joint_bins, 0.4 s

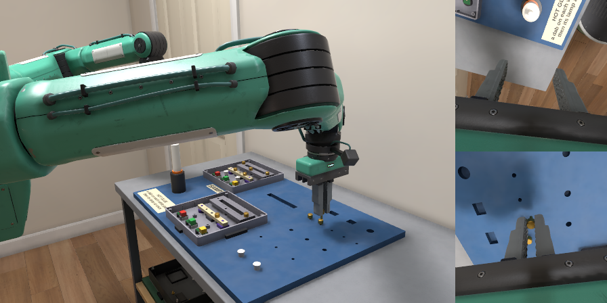R joints 99 29 -115 77 -77 72 -47, 697 -196 66, 0 0 -100, -100 -3 0, 11. L joints 100 58 -87 118 100 -97 -20, 497 269 221, 0 -1 -100, -99 -17 0, 60. Torso joints 577. Base. Camera 156 -785 438, 45 85 -28, 87 -48 -5

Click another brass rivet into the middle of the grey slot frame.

136 116 125 163 126 122 173 0 128 128 128 128 128 128 128 139 128 128 128 128
